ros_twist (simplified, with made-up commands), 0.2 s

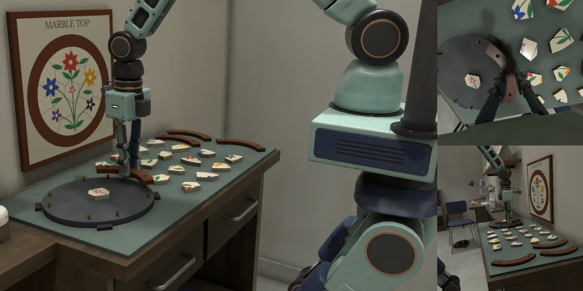R 531 133 66, 1 0 -100, -1 -100 0, 24. Base. Camera -116 1009 468, 41 -86 -31, -90 -44 4

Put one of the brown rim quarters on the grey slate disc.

twist: {linear: {x: 0.007, y: 0.000, z: -0.016}, angular: {x: 0.00, y: 0.00, z: -0.04}}
gripper: {position: 0.014}
cmd_vel: {linear: {x: 0.000, y: 0.000}, angular: {z: 0.00}}
